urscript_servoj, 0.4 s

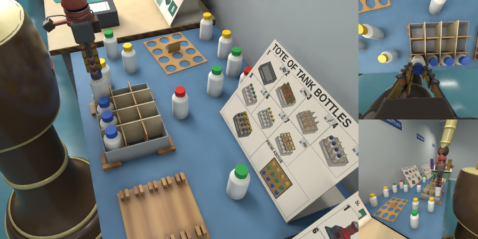R joints 17 -4 58 117 -1 9 -15, 322 -87 191, 1 -1 -100, -1 -100 1, 32. Torso joints 375. Base. Camera 322 -855 777, 22 63 -75, 94 -34 0
servoj([0.2895, -0.0773, 1.0080, 2.0408, -0.0127, 0.1538, -0.2636])
rq_move(194)
set_torso([0.375])
set_base([0.000, 0.000, 0.0000])

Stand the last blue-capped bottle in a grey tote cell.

servoj([0.2895, -0.0015, 1.0645, 1.9797, -0.0239, 0.0816, -0.2525])
rq_move(208)
